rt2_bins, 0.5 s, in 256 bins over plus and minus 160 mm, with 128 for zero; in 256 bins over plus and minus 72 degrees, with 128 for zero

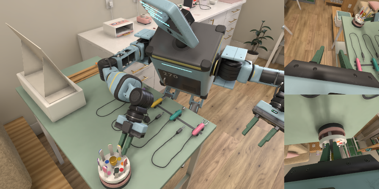R 698 6 86, 69 0 -73, 0 100 0, 11. L 475 401 172, 69 -32 -65, -43 -90 0, 47. Base. Camera 1007 271 685, -67 -39 -63, -50 86 0

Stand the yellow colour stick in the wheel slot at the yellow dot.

0 132 113 128 128 128 162 255 128 128 128 128 128 128 145 128 128 128
